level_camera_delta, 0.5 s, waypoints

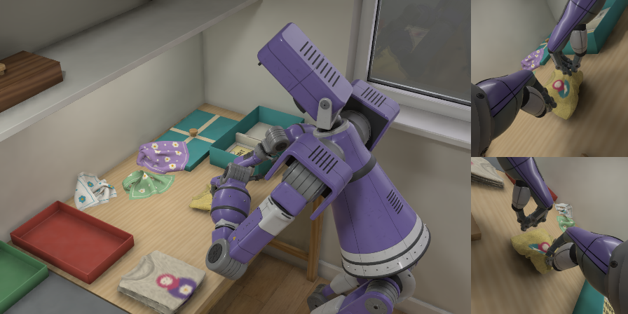R 20 1209 1636, -8 100 0, -100 -8 4, 0, tips 15 52 121, 21 63 125, 4 53 123, -12 55 121. L -40 1208 1544, -3 100 7, 46 7 -88, 0, tips 11 -47 122, 22 -46 124, 4 -60 125, -12 -51 122. Base. Camera 1281, 0 55 83, 100 0 0

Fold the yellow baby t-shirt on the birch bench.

R507517495t503522487i499481493m500496498r500500500 L501504500499496499531t503523502i501476503m500490500r500481500 B500500500
